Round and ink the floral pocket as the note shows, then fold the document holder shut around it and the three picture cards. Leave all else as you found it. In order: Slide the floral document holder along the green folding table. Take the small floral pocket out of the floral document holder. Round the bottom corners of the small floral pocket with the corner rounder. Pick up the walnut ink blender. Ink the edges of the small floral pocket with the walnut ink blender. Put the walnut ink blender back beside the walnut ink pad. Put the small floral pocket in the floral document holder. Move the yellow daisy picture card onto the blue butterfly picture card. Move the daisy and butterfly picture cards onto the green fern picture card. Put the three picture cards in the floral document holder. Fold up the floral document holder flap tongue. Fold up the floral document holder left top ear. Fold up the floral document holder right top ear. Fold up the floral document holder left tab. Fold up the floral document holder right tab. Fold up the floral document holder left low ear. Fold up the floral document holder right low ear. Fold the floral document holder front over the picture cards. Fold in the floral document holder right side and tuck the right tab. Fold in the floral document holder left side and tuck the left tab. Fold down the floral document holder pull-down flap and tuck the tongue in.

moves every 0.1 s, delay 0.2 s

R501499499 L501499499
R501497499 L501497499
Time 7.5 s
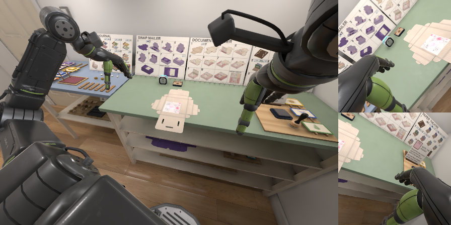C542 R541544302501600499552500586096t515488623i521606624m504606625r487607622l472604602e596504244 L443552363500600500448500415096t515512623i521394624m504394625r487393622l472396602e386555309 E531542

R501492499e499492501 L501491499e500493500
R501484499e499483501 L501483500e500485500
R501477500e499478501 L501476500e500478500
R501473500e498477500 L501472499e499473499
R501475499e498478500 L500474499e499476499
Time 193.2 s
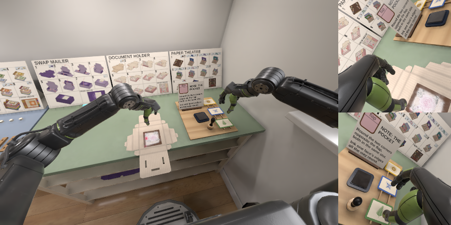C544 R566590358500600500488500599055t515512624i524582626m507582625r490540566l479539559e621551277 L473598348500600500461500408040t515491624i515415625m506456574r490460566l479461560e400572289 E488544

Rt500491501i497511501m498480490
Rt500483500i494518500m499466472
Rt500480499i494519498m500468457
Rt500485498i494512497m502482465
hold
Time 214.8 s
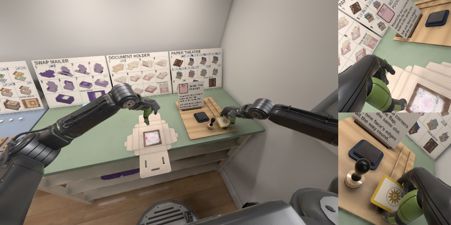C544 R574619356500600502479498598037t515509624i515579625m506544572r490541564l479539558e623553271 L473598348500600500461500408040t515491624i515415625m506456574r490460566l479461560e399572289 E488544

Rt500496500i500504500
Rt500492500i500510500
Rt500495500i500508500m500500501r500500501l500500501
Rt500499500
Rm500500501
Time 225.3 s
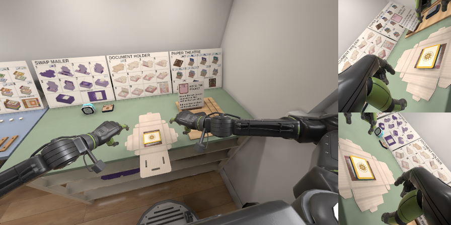C544 R506607338479591534422463550052t515502625i515594626m506544574r490540566l479539559e610559295 L440606326506591540450538422040t515491624i515415625m506456574r490460566l479461560e366575240 E488544

Rt500494499i500503499
hold
hold
hold
R500499499
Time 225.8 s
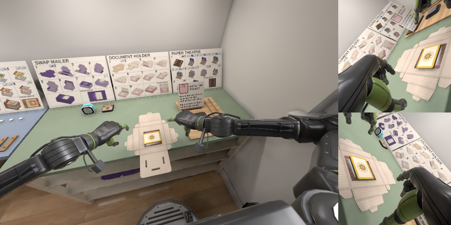C544 R506607338479591534422463550071t515488623i515605624m506544574r490540566l479539559e610559295 L440606326506591540450538422040t515491624i515415625m506456574r490460566l479461560e366575240 E488544

Lt500505501i500495501
Lt500512500i500487500
Lt500518499i500483499
Lt500516498i500485498
hold
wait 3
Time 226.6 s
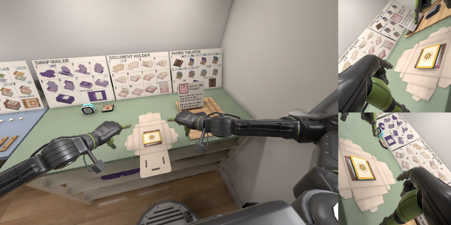C544 R506607338479591534422463550071t515488623i515605624m506544574r490540566l479539559e610559295 L440606326506591540450538422071t514512623i515396624m506456574r490460566l479461560e366575240 E488544

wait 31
R498499498500500501500t500501500i500498501 L501499503499500500500t500498501i500501501
R488501494499501505500t500511501i500483499e494505506 L506501521495500502500t501485501i500512501
R477502489498502509500t500515501i500483498 L513504541491500503500t501484500
R471504487497502511500t500514498i500487495 L517504551489501503500t501488500i500513495
R470504486496502511500t500511492i500494492 L517504551488501504500t500495500i500509492
R471503485497502511500t501506497i501496498 L517503550489501504500e532493556
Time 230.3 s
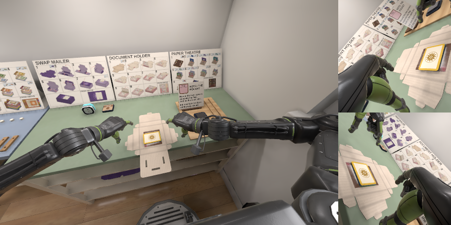C544 R499608335471590533426457552051t515500624i515588623m506544574r490540566l479539559e606565299 L444608338504595532448529419052t515499624i515408625m506456574r490460566l479461560e373578257 E488544

R471502484497502512500t500504503i501494498m500500498r500500498l500500498 L517503549489501504500t500501497i500502495
R471503484497502512500t500498502i500500499m500500501r499500500l501500500 L516503550489500504500t500498495i500500498
R471504486497502511500t500501495i500502499m500500501r500500501l500500501e479529505 L515505550489500504500t500495493
R475508488498501509500t500503496i500500501m500500501r500501500l500500501e481527502 L514508546490500504500t500496493
R480512490499501507500t500501495i500501499r500501500e485525498 L512513540492500503500t500497500i500503500r500500499l500500499
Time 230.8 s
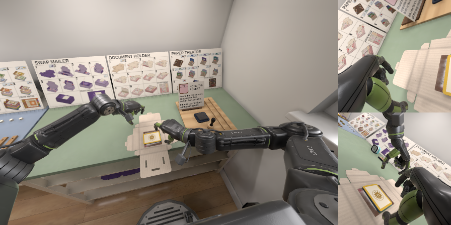C544 R482610327454584528439447558040t515508622i515582617m506544574r490540565l479539559e595580303 L453610364497599510446507416043t515494622i515416616m506456574r490460566l479461560e394573285 E488544

R487516493499501504500t500501500i500498499 L507521526496500502500t500501501i499500500r500501500l501500500
R494517496t500504500i500495498m500500497r500500498l500500498 L502525513499500501500t500500498i500499500r500501500
R498511498t500499500i500501500m500500499r500499500l501500500 L498518504t500500497r500500501
R499503499t499498498m500500501
Lt499500499
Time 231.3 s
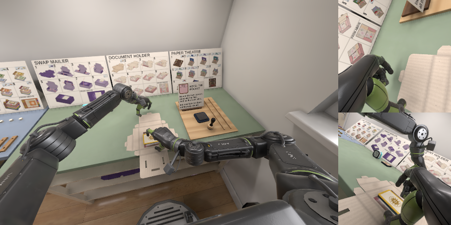C544 R474617323447580527444443560035t516512618i515580616m506544573r490541565l478539559e590590300 L457620379493600498445495417040t516491617i515416616m506456574r490460566l479461560e410573294 E488544

Rm500500501
R500500499t500500499 L500500499r500500499
R498502500 L500502499
R496504500500501501500 L501504499
R496505500 L502505500
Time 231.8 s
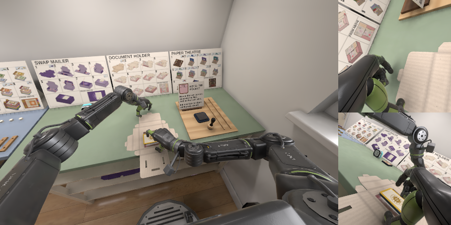C544 R474618323447580527444443560039t515509616i515584617m506544574r490540566l479539559e590590301 L457621379493600499445496416040t515491616i515415616m506456574r490460566l479461560e410573294 E488544

R497507500500501500500t500499500 L502505500
R497507500
hold
Rt501495501
Rt501495502
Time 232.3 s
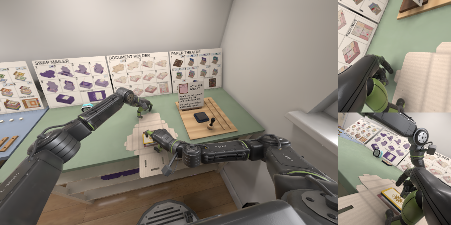C544 R473619324447580528445442561036t514512614i515584617m506544574r490540566l479539559e588592301 L457623380493600500445496416040t515491616i515416616m506456574r490460566l479461560e411574294 E488544

Rt501494502
R499505500 L499501497
Rt501494502 L499501494
Rt501493502 L499501493
L500501493i500501501
Rt501492501 L500501495i500502501
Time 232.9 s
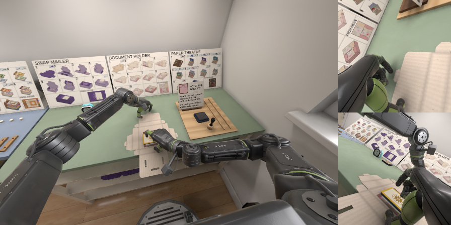C544 R473619324447580528445443561037t515512615i515584617m506544574r490540566l479539559e588591301 L457623379493600500445496416041t515491616i515414616m506456574r490460566l479461560e409575293 E488544

L499501497
Rt502492501
Rt502491501 Li501503500
Rt501491501
R499505499 L499501497
R499504499 L499500497i501503500
Rt501491501 L499500497
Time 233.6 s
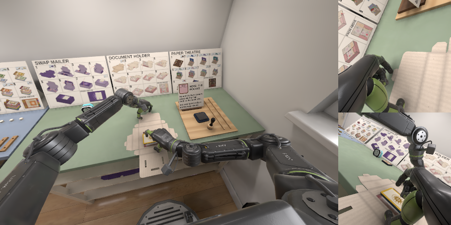C544 R473619324447580528445443561038t515511616i515584617m506544574r490540566l479539559e588591301 L458623377493600500445496416040t515491616i515415616m506456574r490460566l479461560e408575293 E488544

Rt501491500
hold
hold
Rt501491500 L499499497505500496500
L498498496510500493500
R499505498t500491500 L498497494510500493500t501500500
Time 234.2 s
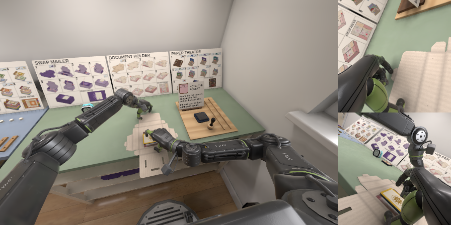C544 R473618324447580528445443561040t515509615i515584617m506544574r490540566l479539559e588591301 L458623377494600500445497416040t515491616i515416616m506456574r490460566l479461560e407576291 E488544

L500498493507500495500
L501499493502500498500
Rt500492499 L502500494498500501500
Rt501491500 L502500494496501503500
Rt500492499 L503499494494501504500
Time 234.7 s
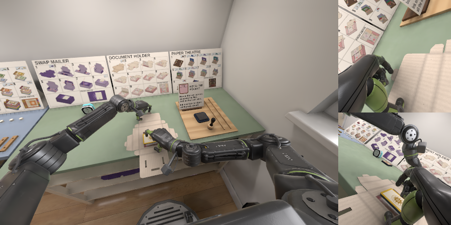C544 R473618324447580528445443561040t515509615i515584617m506544574r490540566l479539559e589591301 L458622375502599512446511416040t515490615i515415616m506456574r490460566l479461560e401579287 E488544

Rt500491500 L503501494491501506500
Rt500490500 L503503495490501507500
Rt500492500 L502502498493500505500
Rt500491499
Li501501501
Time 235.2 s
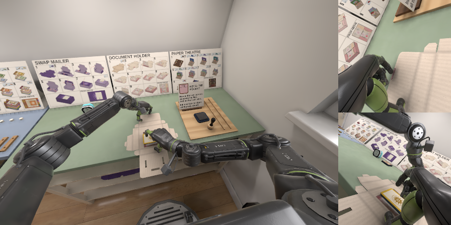C544 R473618324447580528445442561040t515508614i515584617m506544574r490540566l479539559e588591301 L458622372493600499445495417039t515491615i515417616m506456574r490460566l479461560e406576291 E488544

hold
R500503498t500491501i500501501 L500498499t500502503i501498504
R501496498 L500493499
R501489498 L500486499i501497503
R500484499 L500480499
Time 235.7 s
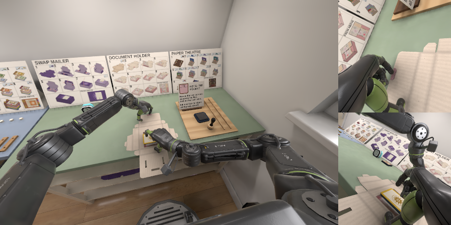C544 R473618324447580528445443561042t515507614i515585617m506544574r490540566l479539559e589591301 L459622372492600498446494416040t515492617i516417619m506456574r490460566l479461560e406575291 E488544

R500484502500501500500t500505501i500499499e499489508 L498479498501500500500t500498497i499501497e495489501
R501489520499502498500t500509501 L491485494506500499500t500496499i499502500l500500499e483495492
R501494539498503496500 L484492490511500497500t500499498i499501497l499500500
R500497548498504496500 L481497486513500496500t500497500i500502500
R500497549498504496500t500502500 L481496486513499497500t500501499i500499498
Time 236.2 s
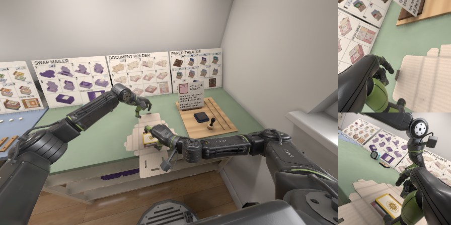C544 R473613330449581528445444563042t515506615i515584617m506544574r490540566l479539559e587584306 L456614371493600504445499416039t515490617i515416619m506456574r490460566l479461559e398573288 E488544

R502496549497504495500e490479516 L482497486513499497500i500499498
R502496549497504495500e488477517 L484499487512500497500l501500500
R502498549498504495500e486478516 L488505489510500498500
R501502544498504496500 L493510493507500498500
R500512530499503497500 L498514497
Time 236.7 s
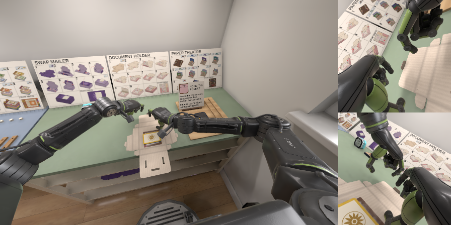C544 R474612357459587527446453569039t515510615i515584617m506544574r490540566l479539559e582573314 L447613365499596527447522418039t515490616i515416616m506456574r490460566l479461560e385579274 E488544

R498521513 L501513499
R499516503500501500500 L502507499
R500505499
L500499499
R500499499
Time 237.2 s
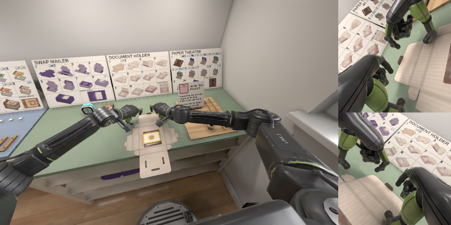C544 R474619368463589527447456572039t515510615i515584617m506544574r490540566l479539559e578575315 L446619364500595531447526419039t515490616i515416616m506456574r490460566l479461560e385582271 E488544

R500500499 L500500499
R501504498500499500500 L500505499
R502508496500498499500 L499508498
R503506497 L500506498
hold
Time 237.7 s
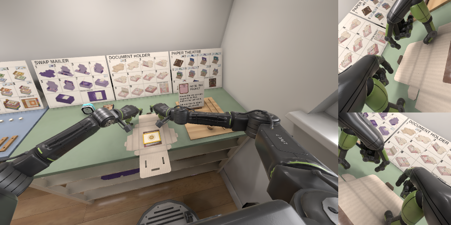C544 R474620368462589526446456572039t515510615i515584617m506544574r490540566l479539559e578576315 L446620364500595531447526419039t515490616i515416616m506456574r490460566l479461560e385583271 E488544

Rt500496501
hold
Rt499494501 Lt500502500
R500504499 L501501499
R500506499t499493501 L503501499
Rt499493501 L505500499
Rt499492501 L506500500
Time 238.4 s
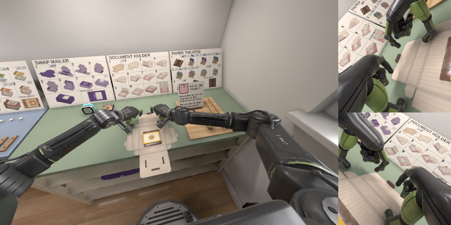C544 R474621368463589526445456571037t515512615i515584617m506544574r490540566l479539559e578576316 L446621364500595531447526419039t514490615i515416616m506456574r490460566l479461560e385583271 E488544

L506500500
Rt499491501 L505500500t502501500
Rt499491501
Rt499490501 L502500499
hold
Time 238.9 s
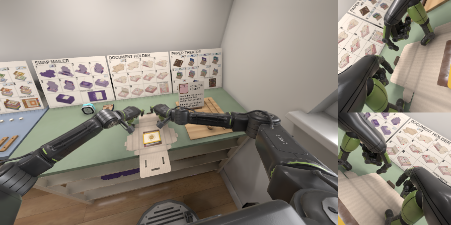C544 R474621368463589526445456571037t515512615i515584617m506544574r490540566l479539559e578576316 L449621364500595531447526419040t514491615i515416616m506456574r490460566l479461560e387584273 E488544

Rt499490501 Lt503500501
Rt499490501
Rt499489501 L501496500500498499500t504500501
L501493500500497498500
L502490501501497497500
L503489501501497495500
Rt499490500 L505489501501494492500t504498499
